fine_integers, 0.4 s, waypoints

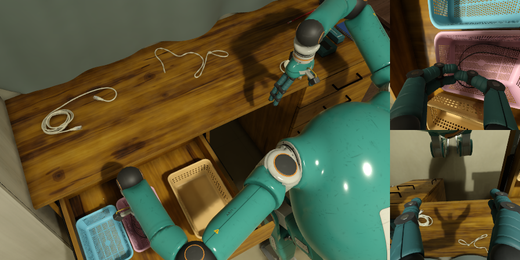R 304 17 286, 0 0 -100, 0 100 0, 126, tips 0 -75 146, 12 74 147, -12 74 147. L 190 602 70, -28 3 -96, 96 -5 -28, 0, tips 0 7 130, 12 -4 131, -12 -4 131. Camera -226 614 1159, 52 -24 -82, -46 -89 -4
30356,1655,28639,-2,-31414,-3,12610,0,-7488,14559,1151,7362,14675,-1152,7362,14675,18964,60236,6961,-21118,-20045,2792,0,0,710,13017,1151,-371,13133,-1152,-408,13128

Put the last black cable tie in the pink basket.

30355,1652,28639,-4,-31411,-2,12610,0,-7487,14560,1152,7360,14675,-1151,7360,14675,18962,60228,4845,-21123,-20055,2763,0,0,335,12749,1152,-77,12953,-1151,-84,12947
